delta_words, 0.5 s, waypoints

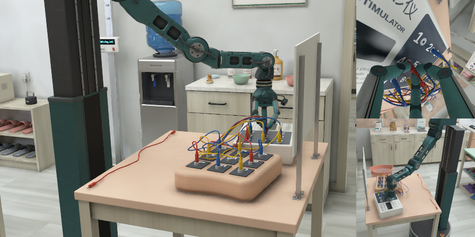R 301 448 1636, -6 76 -65, -7 -65 -76, 10, tips 0 -20 152, 9 5 151, -9 5 151. Base. Camera 552, -1 24 97, 100 4 0

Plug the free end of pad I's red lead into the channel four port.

R up 20 away 12 tipnear 1 open 12t500501501i509505502m492505502 B500500500
